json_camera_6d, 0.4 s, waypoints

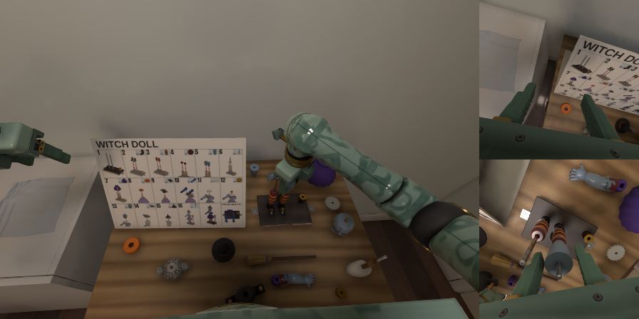R 143 72 609, 1 63 78, 73 -53 42, 45. L -416 -1 453, -1 30 95, 100 -6 3, 67. Base. Head -3 52. Camera 680, 0 -61 -79
{"right": {"position": [0.143, 0.072, 0.609], "rotation": [-0.680, -0.568, 0.464, 0.733, -0.535, 0.420], "gripper": 0.045}, "left": {"position": [-0.416, -0.001, 0.453], "rotation": [-0.065, -0.951, 0.303, 0.998, -0.057, 0.034], "gripper": 0.067}, "base": [0.000, 0.000, 0.000], "head": [-0.057, 0.908]}

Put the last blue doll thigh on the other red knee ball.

{"right": {"position": [0.130, -0.010, 0.537], "rotation": [-0.378, -0.734, 0.564, 0.925, -0.283, 0.253], "gripper": 0.045}, "left": {"position": [-0.416, -0.001, 0.452], "rotation": [-0.065, -0.951, 0.303, 0.998, -0.057, 0.034], "gripper": 0.067}, "base": [0.000, 0.000, 0.000], "head": [-0.058, 0.908]}
